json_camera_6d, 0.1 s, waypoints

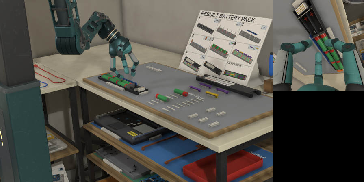R -39 -74 1839, 24 87 42, -88 1 48, 36, tips 0 -26 152, 23 13 152, -23 13 152. Base. Camera 594, -6 -95 -32
{"arm": {"position": [-0.039, -0.074, 1.839], "rotation": [-0.416, 0.488, -0.767, -0.877, 0.010, 0.481], "gripper": 0.036, "thumb": [0.000, -0.026, 0.152], "index": [0.023, 0.013, 0.152], "middle": [-0.023, 0.013, 0.152]}, "base": [0.000, 0.000, 0.000]}

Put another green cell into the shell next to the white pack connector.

{"arm": {"position": [0.053, -0.077, 1.786], "rotation": [-0.473, 0.437, -0.765, -0.859, -0.035, 0.511], "gripper": 0.037, "thumb": [0.000, -0.026, 0.153], "index": [0.024, 0.014, 0.153], "middle": [-0.022, 0.014, 0.152]}, "base": [0.000, 0.000, -0.001]}
